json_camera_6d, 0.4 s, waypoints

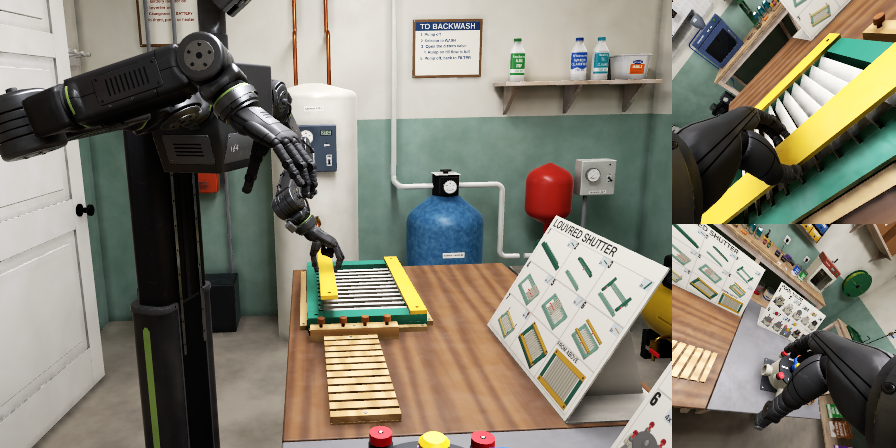R -81 -51 827, 2 98 22, 94 6 -32, 81, tips 13 -10 103, 18 89 104, 3 90 105, -11 90 102, -24 88 86. L -27 119 1570, 1 98 21, -100 2 -5, 36, tips 12 -16 105, 20 -64 105, 5 -64 105, -8 -35 48, -18 -34 43. Base. Camera 539, -2 -98 -21
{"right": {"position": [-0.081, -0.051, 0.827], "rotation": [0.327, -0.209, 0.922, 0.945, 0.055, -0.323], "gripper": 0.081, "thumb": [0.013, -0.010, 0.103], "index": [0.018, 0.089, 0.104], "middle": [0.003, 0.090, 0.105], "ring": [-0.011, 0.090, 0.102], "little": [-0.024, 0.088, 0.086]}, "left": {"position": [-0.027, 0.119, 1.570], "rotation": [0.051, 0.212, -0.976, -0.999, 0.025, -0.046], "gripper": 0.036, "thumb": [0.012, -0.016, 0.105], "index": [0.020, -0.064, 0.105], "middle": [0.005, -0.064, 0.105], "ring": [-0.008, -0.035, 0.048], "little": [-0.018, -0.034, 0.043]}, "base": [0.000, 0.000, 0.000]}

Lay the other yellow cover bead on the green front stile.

{"right": {"position": [-0.083, -0.051, 0.826], "rotation": [0.327, -0.208, 0.922, 0.945, 0.055, -0.323], "gripper": 0.081, "thumb": [0.013, -0.010, 0.103], "index": [0.018, 0.089, 0.104], "middle": [0.003, 0.090, 0.105], "ring": [-0.011, 0.090, 0.102], "little": [-0.024, 0.088, 0.086]}, "left": {"position": [-0.058, 0.135, 1.575], "rotation": [0.055, 0.215, -0.975, -0.998, 0.029, -0.050], "gripper": 0.021, "thumb": [0.013, -0.025, 0.103], "index": [0.019, -0.061, 0.105], "middle": [0.005, -0.059, 0.104], "ring": [-0.008, -0.034, 0.048], "little": [-0.018, -0.034, 0.043]}, "base": [0.000, 0.000, 0.000]}
